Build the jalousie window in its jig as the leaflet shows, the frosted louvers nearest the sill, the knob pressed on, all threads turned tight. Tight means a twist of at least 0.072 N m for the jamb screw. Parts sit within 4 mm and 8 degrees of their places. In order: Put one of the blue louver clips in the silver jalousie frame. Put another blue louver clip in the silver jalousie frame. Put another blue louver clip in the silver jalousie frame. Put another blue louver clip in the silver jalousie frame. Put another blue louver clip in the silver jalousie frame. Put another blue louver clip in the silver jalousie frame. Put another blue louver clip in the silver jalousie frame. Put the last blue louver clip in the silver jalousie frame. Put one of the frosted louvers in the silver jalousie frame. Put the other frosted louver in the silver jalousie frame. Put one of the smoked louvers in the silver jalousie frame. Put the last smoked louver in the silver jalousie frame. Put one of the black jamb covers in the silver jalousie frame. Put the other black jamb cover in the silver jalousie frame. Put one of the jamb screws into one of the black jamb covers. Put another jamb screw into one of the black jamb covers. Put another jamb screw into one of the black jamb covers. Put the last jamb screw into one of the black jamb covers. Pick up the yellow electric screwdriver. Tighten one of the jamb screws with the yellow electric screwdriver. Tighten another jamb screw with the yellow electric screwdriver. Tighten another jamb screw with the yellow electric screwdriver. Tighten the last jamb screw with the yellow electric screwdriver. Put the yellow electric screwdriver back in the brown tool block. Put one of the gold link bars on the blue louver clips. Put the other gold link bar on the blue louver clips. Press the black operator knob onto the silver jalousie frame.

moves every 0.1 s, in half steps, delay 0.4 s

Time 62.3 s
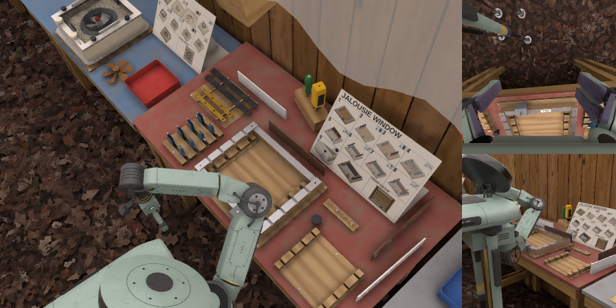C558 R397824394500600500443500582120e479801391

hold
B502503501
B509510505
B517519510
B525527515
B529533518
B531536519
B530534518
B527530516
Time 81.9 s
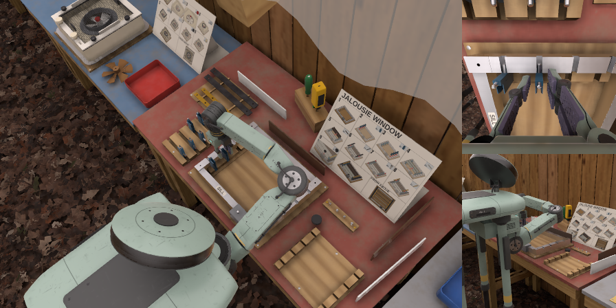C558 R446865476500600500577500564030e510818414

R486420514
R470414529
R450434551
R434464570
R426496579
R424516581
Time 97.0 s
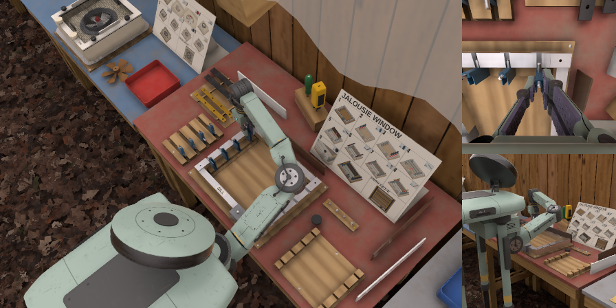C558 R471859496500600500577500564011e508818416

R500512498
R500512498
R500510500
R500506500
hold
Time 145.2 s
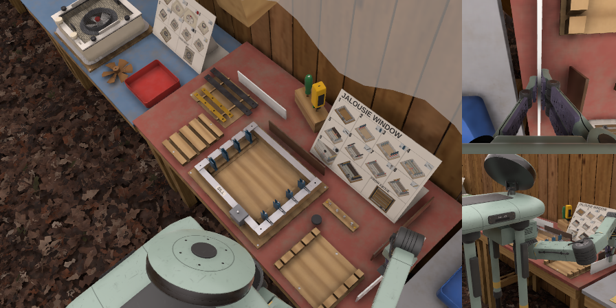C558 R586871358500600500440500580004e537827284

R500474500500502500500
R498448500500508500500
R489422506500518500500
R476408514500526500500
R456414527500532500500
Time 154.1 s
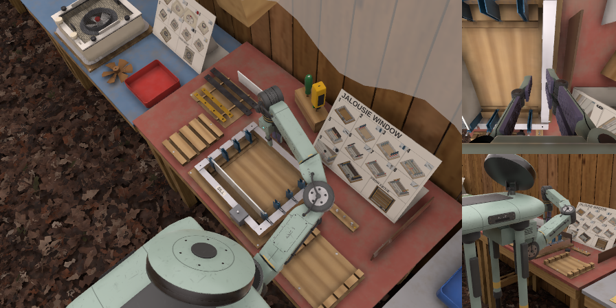C558 R498852480500600499577501564024e528816399

R530512534
R517508517
R505504507
hold
hold
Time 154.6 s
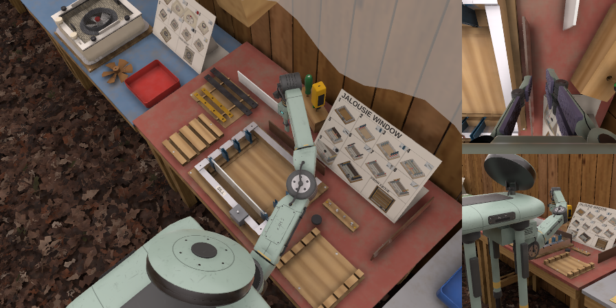C558 R515857498499600499577501564024e514820412

R500500500500500500500
hold
R500500500 B500502500
B501506500
B502512500
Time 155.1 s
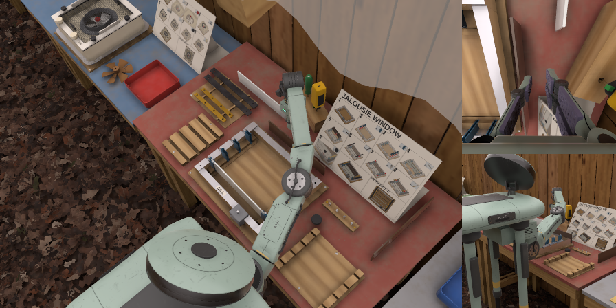C558 R516858500500600500577500564024e513820413

B503518500
B504524500
B505529500
B506533500
B506537500
B506539500
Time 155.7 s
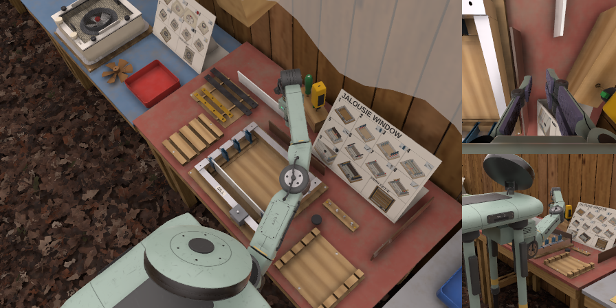C558 R514858504500600500577500564024e511820417

B507541500
B507542500
B507543499
B507540499
B507538500
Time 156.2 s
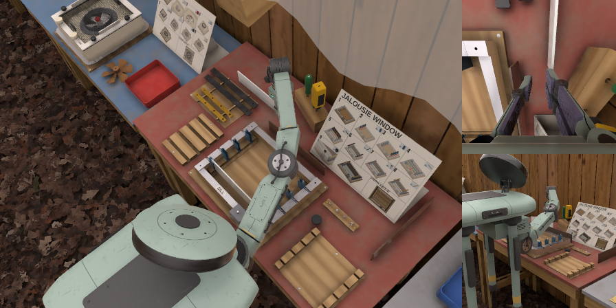C558 R503858522500600500577500564024e499820436

B506535500
B505531500
B505527500
B504522500
B503516500
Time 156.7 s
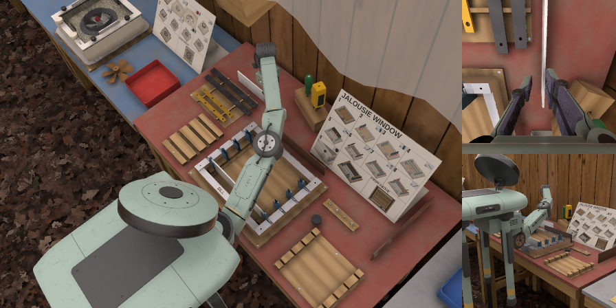C558 R493858539500600500577500564024e491820452

B501510500
hold
hold
hold
hold
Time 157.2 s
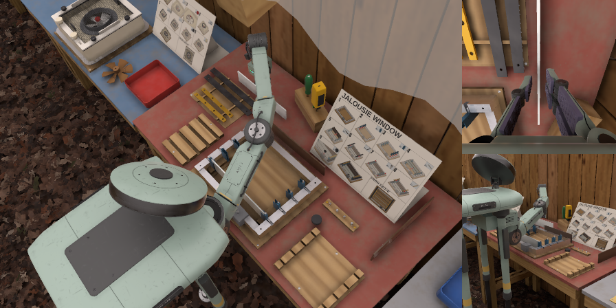C558 R486858551500600500577500564024e484820464

hold
R496516503
R493534507
R495546505
R498546502
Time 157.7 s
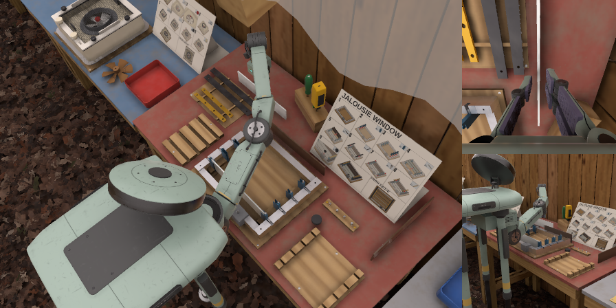C558 R486858552500600500577500564024e483820464

R502542500
R500532500
R498516500
hold
R500500500
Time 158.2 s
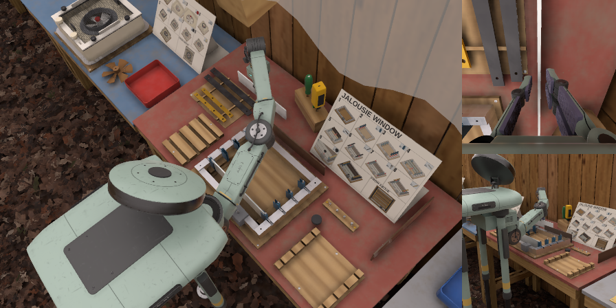C558 R485866553500600500577500564024e485824464

R500500500500500500476
hold
hold
hold
hold
hold
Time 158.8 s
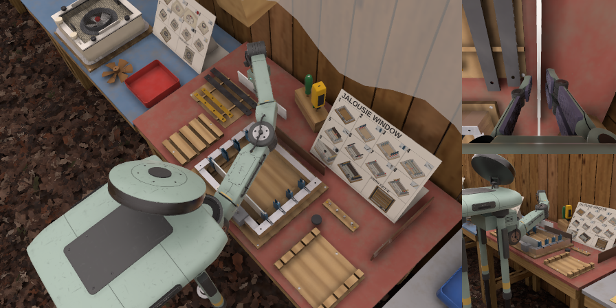C558 R485871553500600500577500564023e487826464

hold
hold
hold
hold
hold
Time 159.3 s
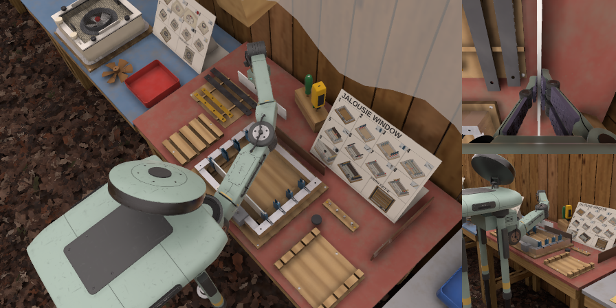C558 R485870553500600500577500564004e487826464

hold
R500474500
R499446496
R497418484
R495408470
R493414446
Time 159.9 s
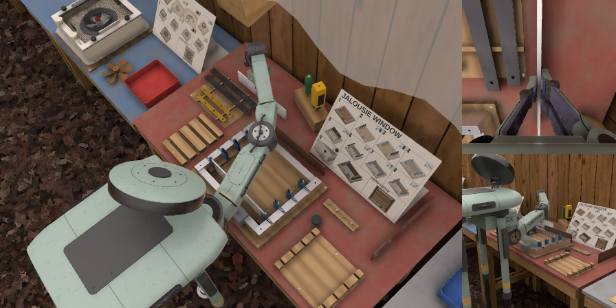C558 R485870553500600500577500564004e487826464

R490432425
R491454406
R487472397
R486486391
R486492391
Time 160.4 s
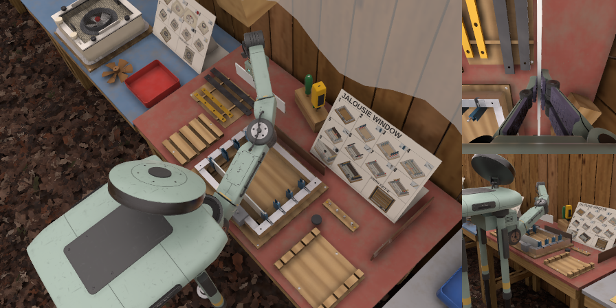C558 R484851546501600501577499564004e488816459

R486494389
R485494393
R485494393
R486494389
R486494391
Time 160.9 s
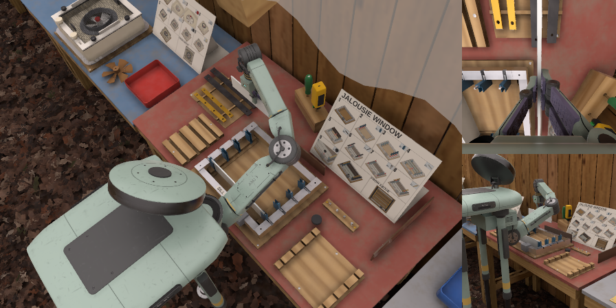C558 R480843516501600501577498564004e509811432

R486494391
R484494391
R484494391e518514424
R487496393e508498412
R487498393e497484397
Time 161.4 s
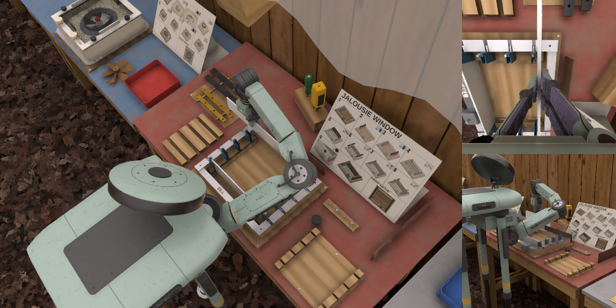C558 R476842487501600501577498564004e518810410

R485504399e497496405
R488514415e502516427
R492522440
R495524466
R498516488
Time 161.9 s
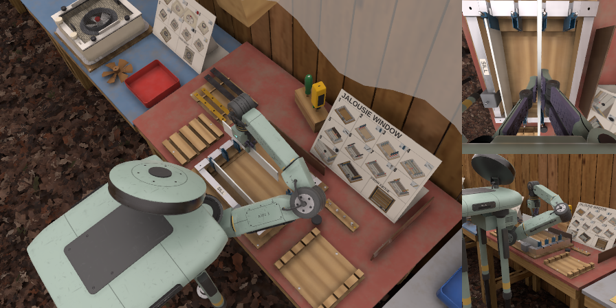C558 R473841461501600501577499564004e520809390

hold
hold
hold
hold
R500500500
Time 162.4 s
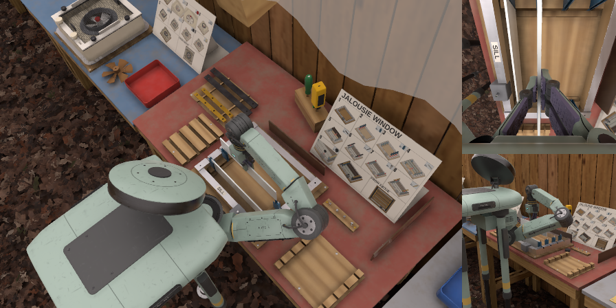C558 R471845447500600500577500564004e520814378

R502502500
R502506500
R500510500500498500500
R500512500
R500510500
R500510500
R500510500
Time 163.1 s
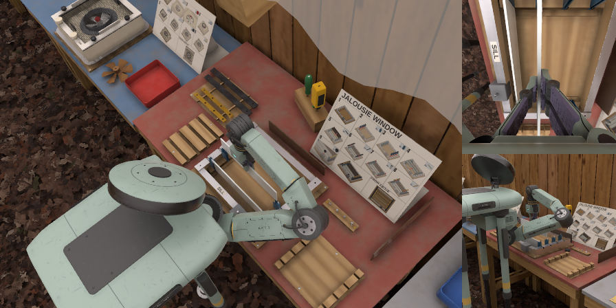C558 R471846447500600500577500564004e521814378

R500510500e496496490
R500510500e491486485
R500510498e491486485
R500510500e491486485
R500506500
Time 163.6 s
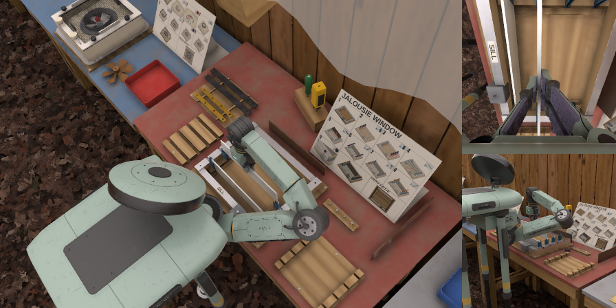C558 R471850447500600500576500565004e521815377

hold
hold
hold
R500520500
R500540500
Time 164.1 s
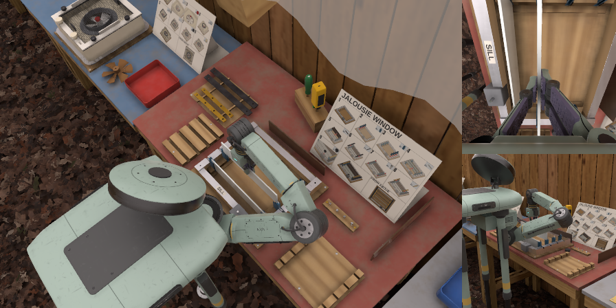C558 R471852447500600500576500565004e519813374

R500550500
R500550500
R500544498
R500534500
R500518500
